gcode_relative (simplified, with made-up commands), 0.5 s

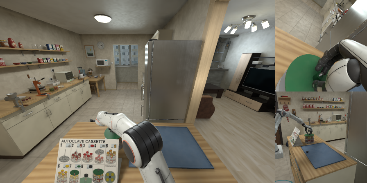R 696 375 180, 9 -2 -100, 98 -20 9, 26, tips 21 43 177, 33 90 178, 9 90 178, -14 57 93, -31 55 84. Base. Camera 35 159 819, 93 0 -37, 0 -100 0

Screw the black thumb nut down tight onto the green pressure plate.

G91 G1 X33.6 Y-43.9 Z62.2 A-0.1 B0.7 C9.1 S45.1
M100 (thumb) 0.0 -10.0 0.0
M100 (index) 0.0 9.5 0.0
M100 (middle) 0.0 10.7 0.1
M100 (ring) 0.0 0.1 0.9
